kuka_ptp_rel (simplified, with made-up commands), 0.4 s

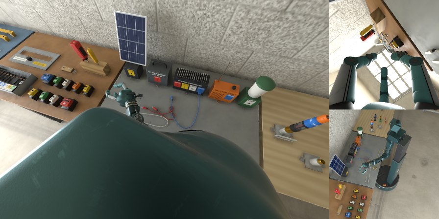R joints -79 -2 108 -61 -22 -61, 181 514 150, -8 97 -25, -89 -18 -41, 38, tips 0 -27 153, 24 14 152, -24 14 153. Torso joints 646. Base. Head 41 64. Camera 76 41 720, 33 29 -90, 66 -75 0

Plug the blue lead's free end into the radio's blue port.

PTP_REL {A1 5.38, A2 -2.16, A3 4.65, A4 9.41, A5 -2.05, A6 23.33}
